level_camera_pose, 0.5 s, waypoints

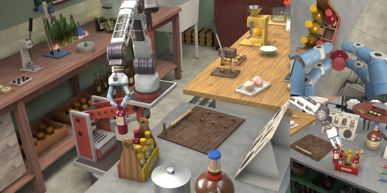R -189 812 1578, -4 90 -43, -100 0 8, 14, tips 18 -17 145, 18 13 144, -18 18 147, -18 -18 147. Base. Camera 1110, -4 44 90, 100 8 0
R453703644496590457400500508014t500500500i500500500m500500500r500500500 B500500500

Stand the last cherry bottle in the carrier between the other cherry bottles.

R456702624494589454401499511000t500518491i500476487m500467482r500534481
